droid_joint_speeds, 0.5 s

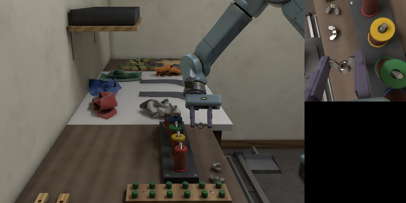R joints 40 37 14 107 17 71 22, 502 -116 104, 7 69 -72, 100 -9 0, 37. Torso joints 468. Base. Camera 635 700 444, -1 -95 -32, -100 1 0

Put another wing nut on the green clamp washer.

[0.48, 0.00, 0.29, 0.42, 1.49, -0.26, -0.39, 0.62, 0.001, 0.000, 0.000, 0.000]
